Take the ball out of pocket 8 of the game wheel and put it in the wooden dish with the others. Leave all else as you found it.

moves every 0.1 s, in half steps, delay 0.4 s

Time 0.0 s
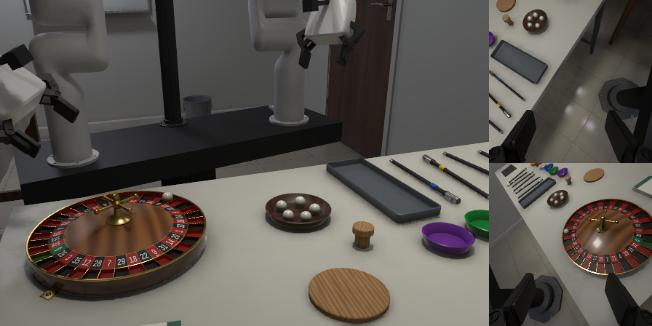C522 R425554421577563493468529410089e386462517 L541544504474584452424513564089e529470633

hold
L491502491
L480504478499498502494
L461508455
L445508438500496504487
L429512422500494504500
L424514415500494504493
L419518410498494504500
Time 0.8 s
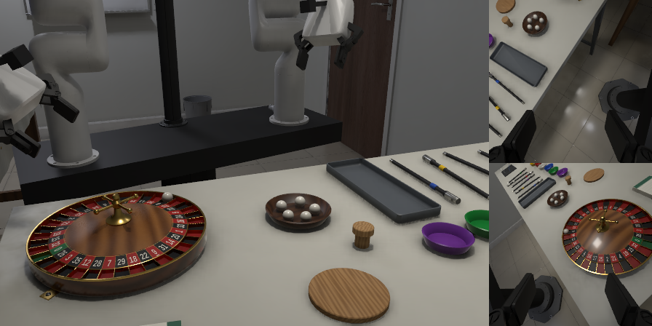C522 R425554421577563493468529410089e386462517 L539544502474583451423513563085e530469631

L419518410497494505492
L420520413497494505500
L421518411497494505493
L419520410497494505500
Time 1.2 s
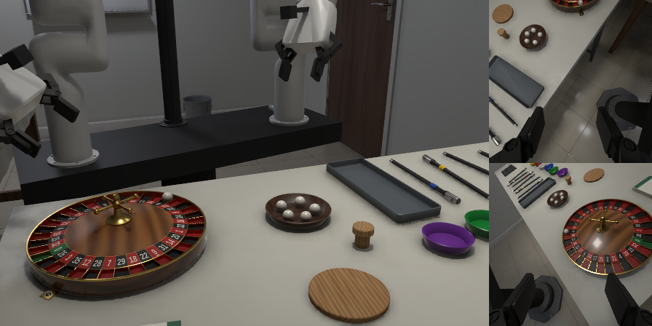C522 R425554421577563493468529410089e386462518 L525547486473583451421510561069e532464616

L419520410497494505493
L420522408499494506500
L419522410499494506492
L422524409497492505500
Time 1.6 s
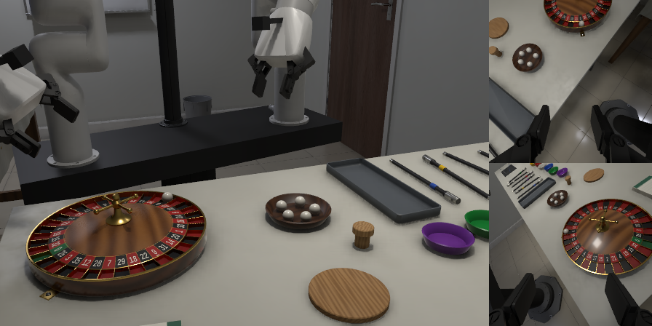C522 R425554421577563493468529410089e386462518 L510550469472582449419508558056e531462596

L421526411497494505500
L423528412497494505500
L423530412497494505500
L424532415497494505500
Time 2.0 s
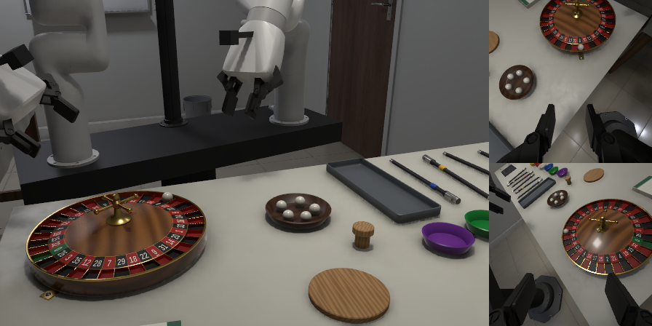C522 R425554421577563493468529410089e386462518 L494555451471580448416505554041e528466576

L429534417497494505500
L445530431498494504500
L457526449498496504500
L474514468
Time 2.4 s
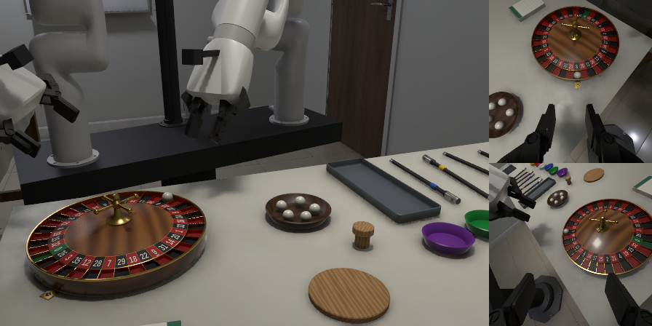C522 R425554421577563493468529410089e386462518 L479561434470579446414502551041e522475559

hold
hold
L500498500
hold
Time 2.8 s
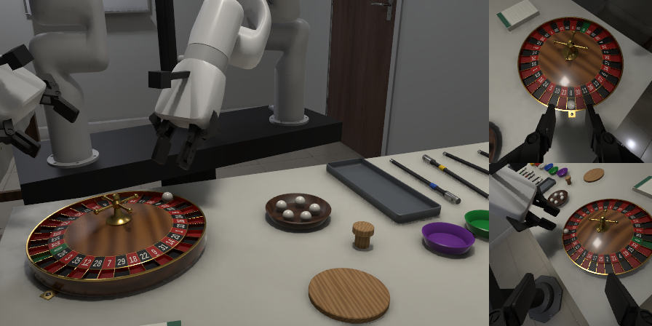C522 R425554421577563493468529410089e386462518 L468566422470578445412500548041e515487548

L501504498500500500492
L497512494
L494524490500498500488
L491534488
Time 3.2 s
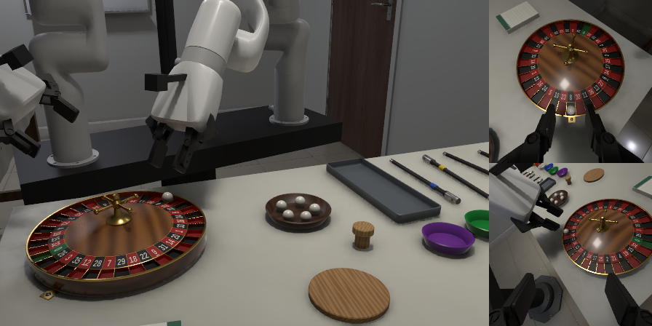C522 R425554421577563493468529410089e386462518 L468567421470578445412500548041e514489546

L492538489
L496534491
L497530496
L498522499
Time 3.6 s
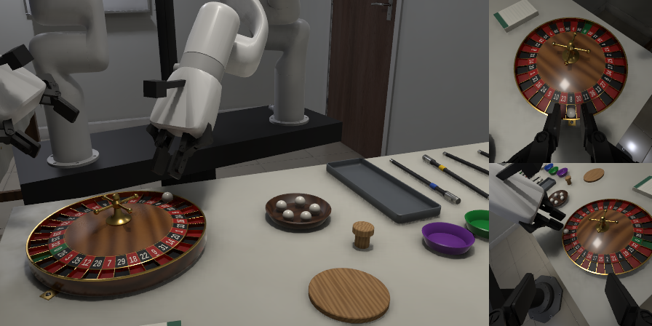C522 R425554421577563493468529410089e386462517 L467570420470578445412500547026e513490545

L500516500
hold
hold
hold
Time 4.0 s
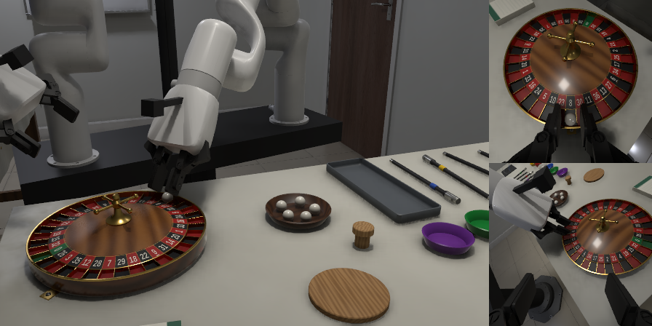C522 R425554421577563493468529410089e386462518 L466576418470578445412500547026e512495542

L500500500500500500483
hold
hold
hold
hold
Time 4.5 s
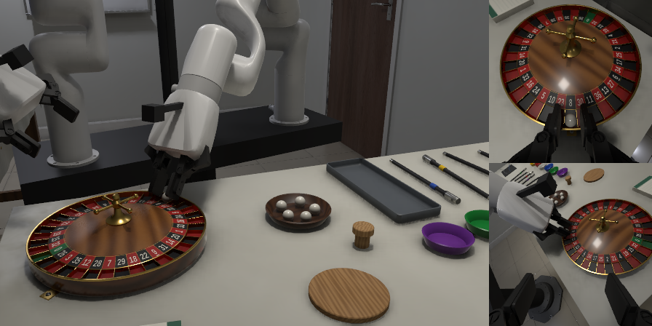C522 R425554421577563493468529410089e386462517 L466578418470578444412500547026e512496542

hold
L500484500
L503466499500498500500
L520442497500494500500
L543434496502490501500
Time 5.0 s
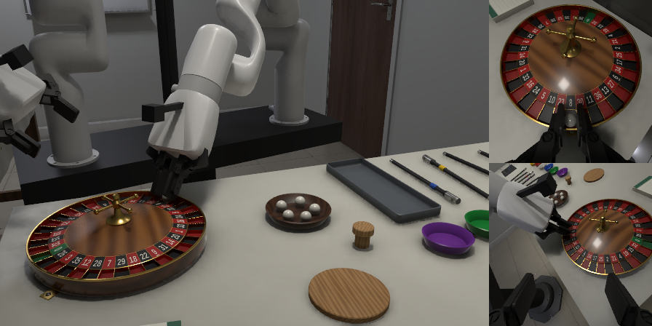C522 R425554421577563493468529410089e386462517 L466578418470578444412500547017e512496542

L580444492502488501500
L606464490500486500500
L618492492501486498500
L617502491500486500500e532486504
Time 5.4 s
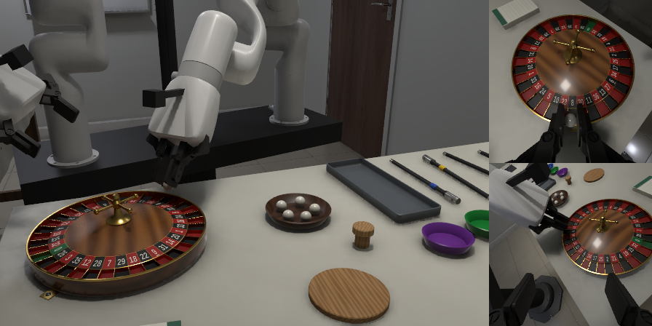C522 R425554421577563493468529410089e386462517 L468570418472578444411500545017e512493544

L615508490500486500500
L620518489500486500500
L613528489500486500500
L598532492500488500500
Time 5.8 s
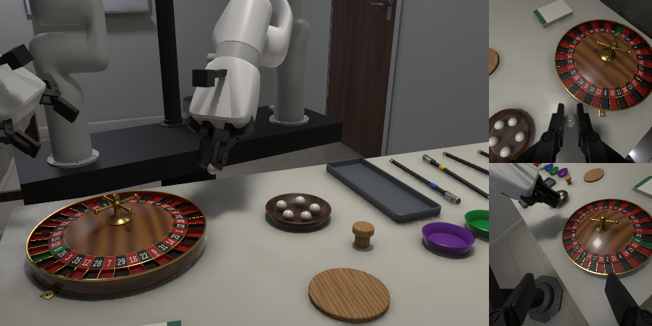C522 R425554421577563493468529410089e386462517 L488564417477578442407500537017e518487547

L574532495500490500500
L555526496
L527516497500496500500
L510508499
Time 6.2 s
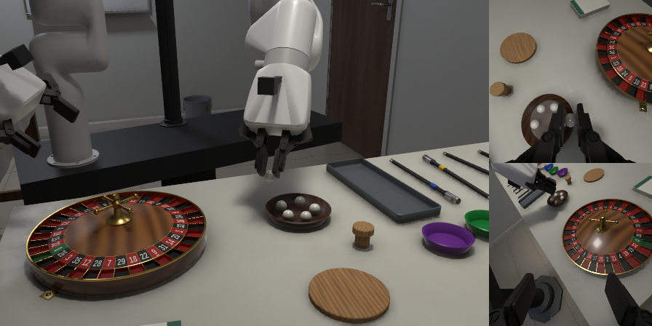C522 R425554421577563493468529410089e386462517 L511568415482578440404500528017e525486546

hold
hold
hold
L497512496
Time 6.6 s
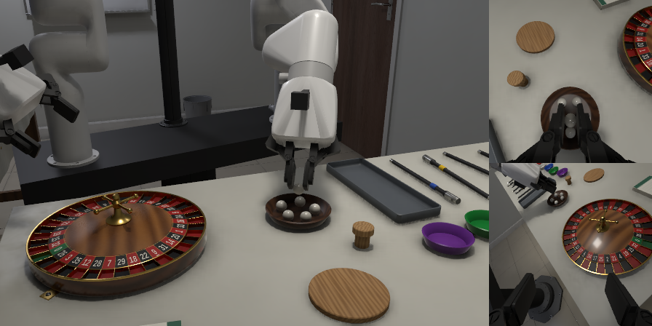C522 R425554421577563493468529410089e386462518 L520573414485578439403500524017e529488544

L498526492500502500500
L498536492
L501534494
L501526498
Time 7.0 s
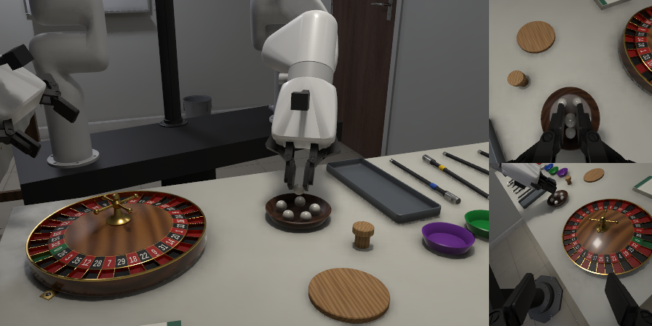C522 R425554421577563493468529410089e386462517 L520573414485578439403500524017e529488544

L500522500500500500510
L502510501500500500504
L498502499
hold
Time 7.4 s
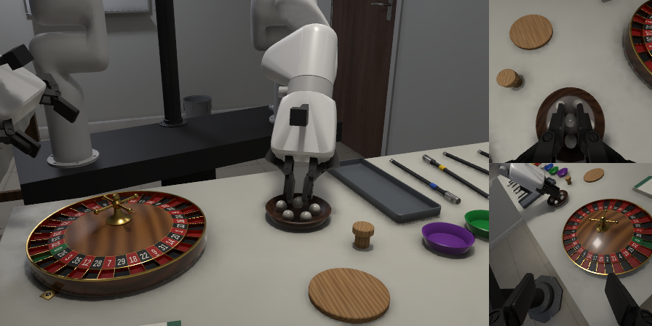C522 R425554421577563493468529410089e386462518 L520579413485578439403500525017e530492541

hold
hold
hold
L502484501
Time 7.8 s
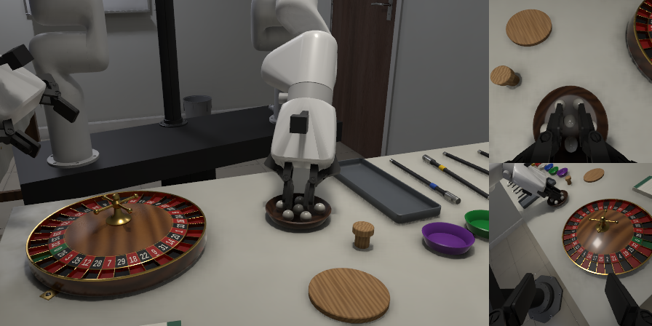C522 R425554421577563493468529410089e386462517 L520581413485578439403500525021e530493540

L503464504500500500520
L505436512
L508426523500500500540
L516424534500500500531
L521428537500500500537
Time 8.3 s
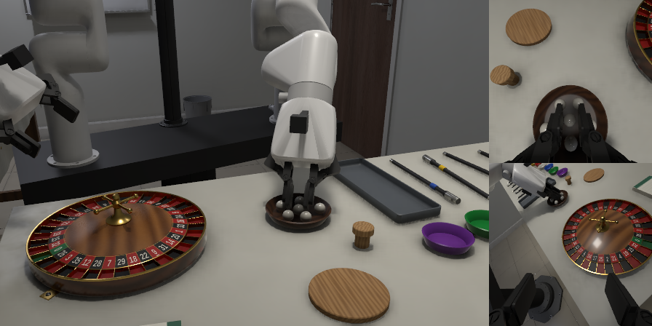C522 R425554421577563493468529410089e386462517 L520580413485578439403500525021e530493540

L517446535
L511466526
L504484514
hold
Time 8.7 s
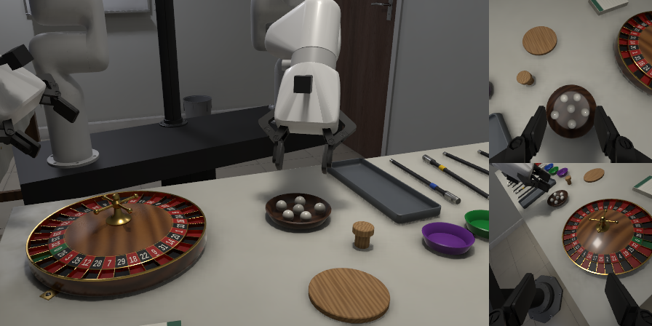C522 R425554421577563493468529410089e386462517 L522565417485577439403500524067e530485547

hold
L500500500
hold
hold
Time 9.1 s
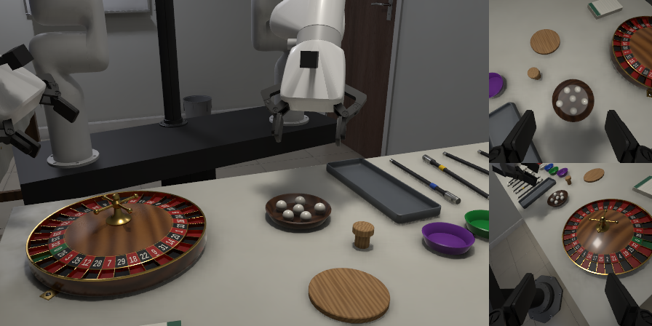C522 R425554421577563493468529410089e386462517 L524559422484578439403500525089e532479554

hold
hold
hold
hold
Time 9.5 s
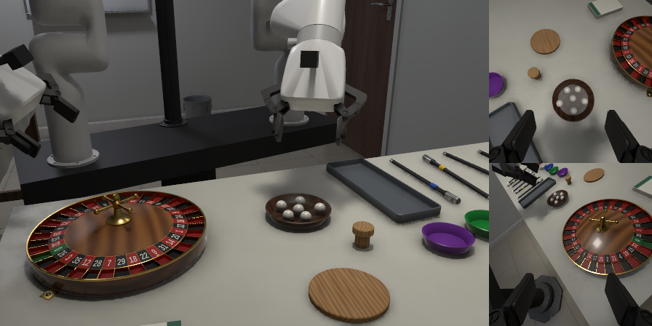C522 R425554421577563493468529410089e386462517 L524559422484578439403500525089e532479554

hold
hold
hold
hold
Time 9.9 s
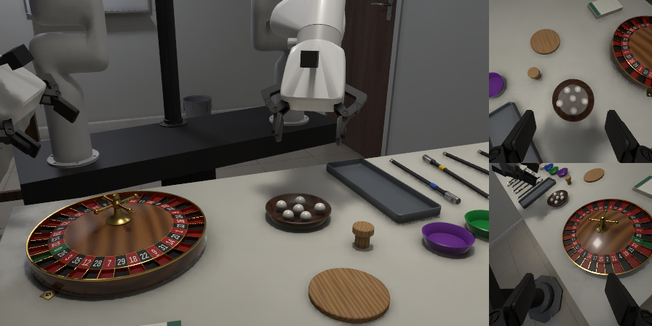C522 R425554421577563493468529410089e386462517 L524559422484578439403500525089e532479554

done
